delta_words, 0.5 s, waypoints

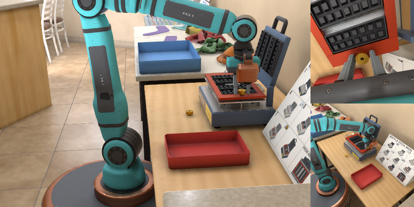R 295 496 1429, 0 100 0, 100 0 -2, 34. Camera 639, -1 35 94, 100 3 0

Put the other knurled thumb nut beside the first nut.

R down 1 tipnear 1 cw 66
